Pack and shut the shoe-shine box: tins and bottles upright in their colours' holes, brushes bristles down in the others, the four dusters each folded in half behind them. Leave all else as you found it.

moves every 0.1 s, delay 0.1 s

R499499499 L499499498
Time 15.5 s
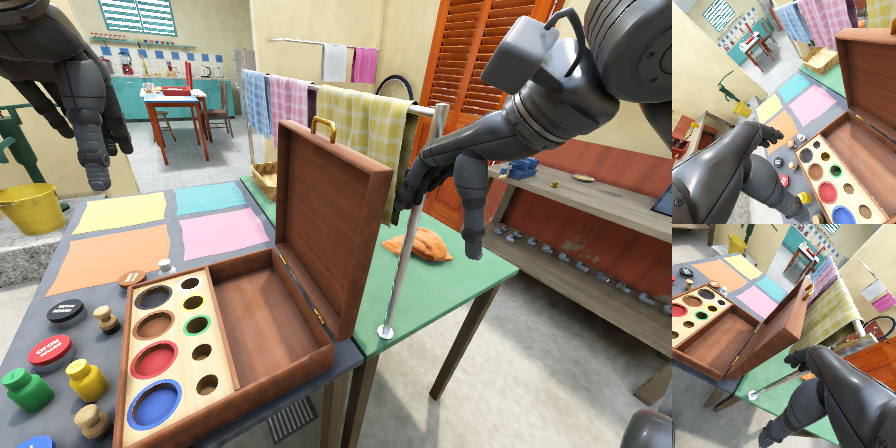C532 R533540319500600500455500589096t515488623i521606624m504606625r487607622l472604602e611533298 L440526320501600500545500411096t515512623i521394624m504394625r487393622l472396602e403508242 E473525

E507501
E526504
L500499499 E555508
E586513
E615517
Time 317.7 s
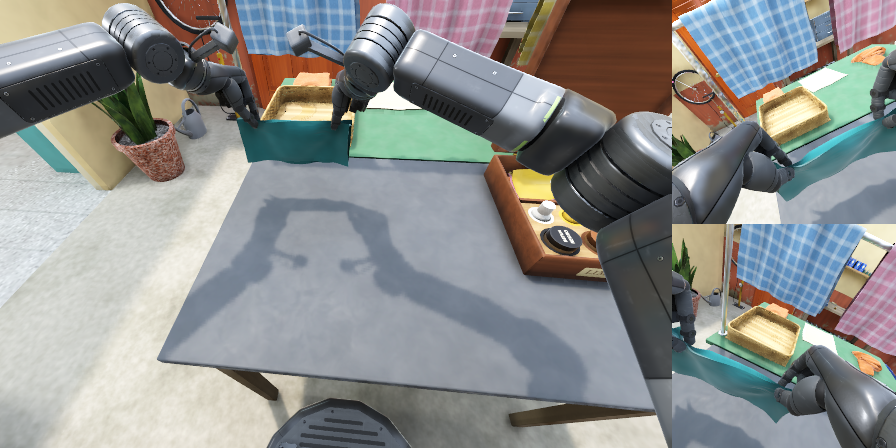C550 R499570378474595516509486599000t516542624i516558625m507545562r490543556l478542551e574543301 L456569382529595511492514401000t515462625i516448626m506455563r490457556l478458551e391532290 E505542

hold
hold
hold
hold
hold
hold
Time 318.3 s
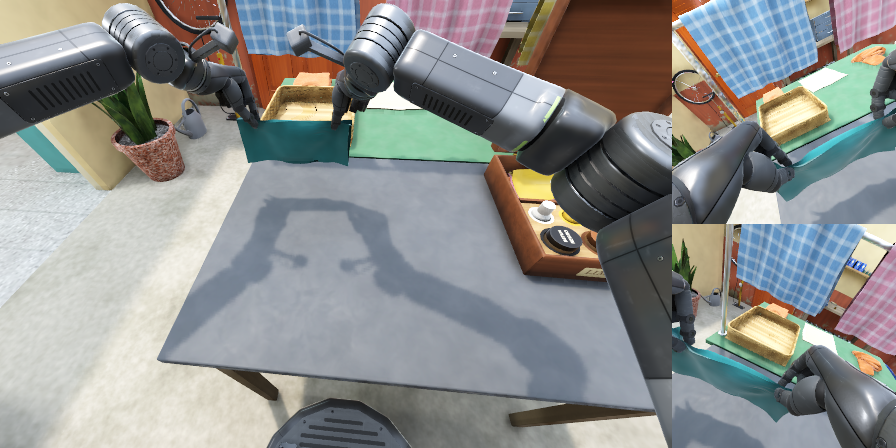C550 R499570378474595516509486599000t516542624i516558625m507545562r490543556l478542551e574544301 L456569382529595511492514401000t515462625i516448626m506455563r490457556l478458551e391532290 E505542

B500499500
B500494500
B500484500
B500472500
B500461499
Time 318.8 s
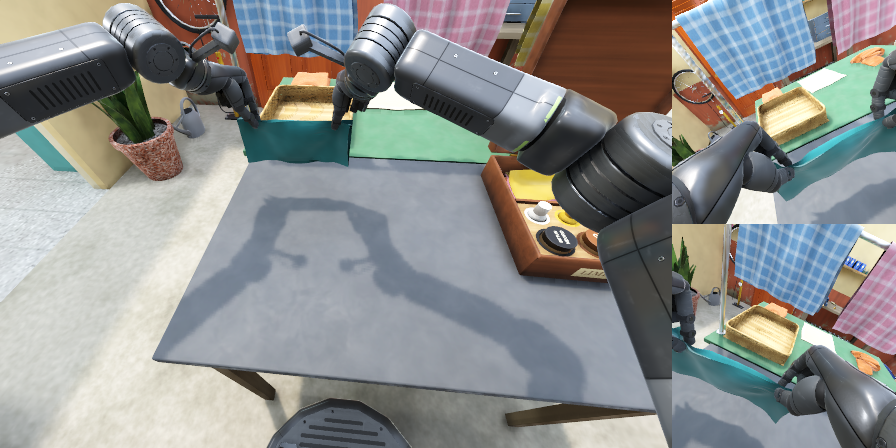C550 R500570378474595516509486599000t516542624i516558625m507545562r490543556l478542551e575543301 L457569382529595511492514401000t515462625i516448626m506455563r490457556l478458551e391532290 E505542

B500452499
B501445499
B501439500
B500436500
B500434500
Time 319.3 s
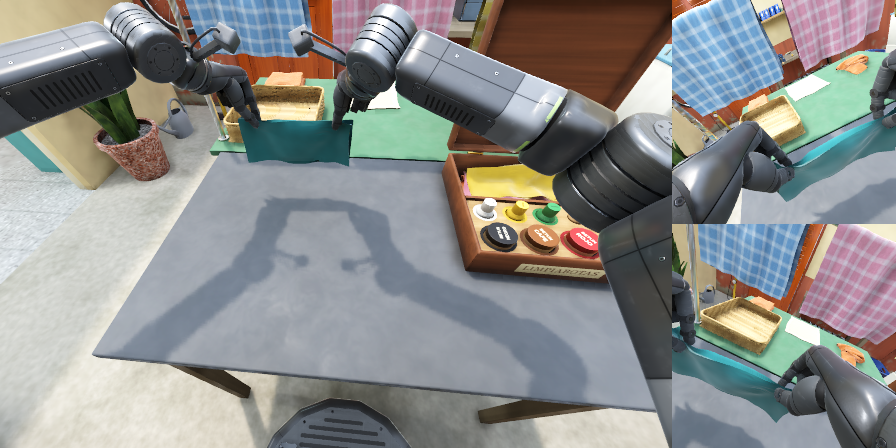C550 R500570378474595516509486599000t516542624i516558625m507545562r490543556l478542551e571544301 L456569382529595511491514401000t515462625i516448626m506455563r490457556l478458551e388532291 E505542

B500434499
B500435499
B500439499
B501445499
B501452499
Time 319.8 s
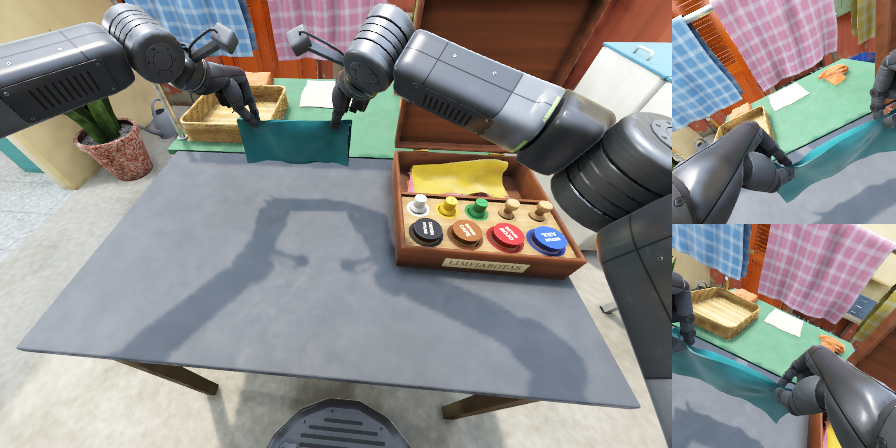C550 R499570378473595516509486599000t516542624i516558625m507545562r490543556l478542551e573544301 L456569382528595511491514401000t515462625i516448626m506455563r490457556l478458551e390532290 E505542

B500461500
B500470500
B500481500
B500492500
hold
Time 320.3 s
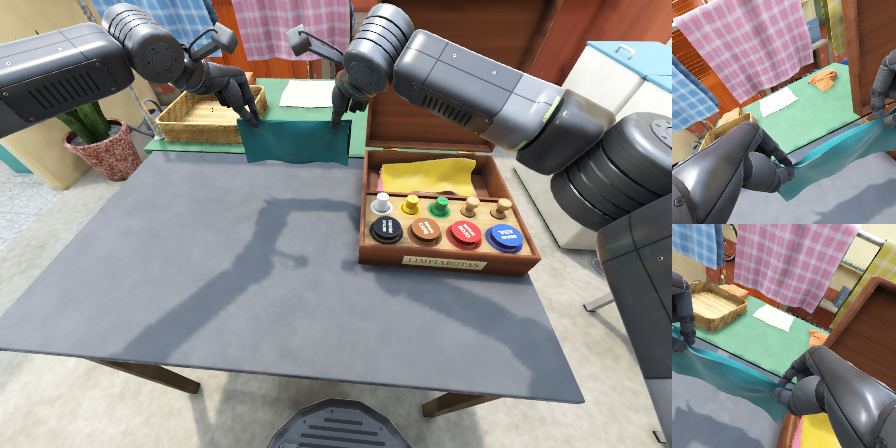C550 R499569378473595516509486599000t516542624i516558625m507545562r490543556l478542551e572544301 L455569382528595511491514401000t515462625i516448626m506455563r490457556l478458551e389532291 E505542

hold
hold
hold
R504498499500500500500
hold
